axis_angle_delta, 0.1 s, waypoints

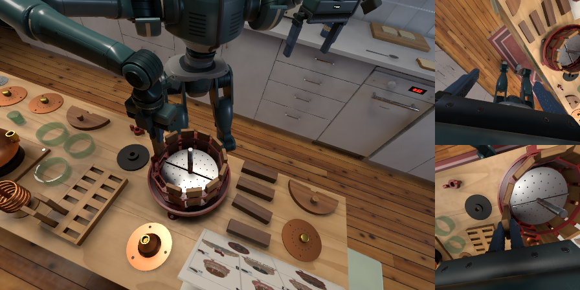R 409 -257 199, 0 -1 -100, 64 77 -1, 11. L 386 158 406, 0 0 -100, 0 -100 0, 110. Base. Camera 784 -262 653, -53 28 -80, 33 94 11

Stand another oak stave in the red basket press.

right position: 0.0 0.0 -4.0; rotation: 0.41 0.60 0.68 0.5; gripper: 0.1
left position: 0.0 0.0 0.0
base: 0.0 0.0 0.0
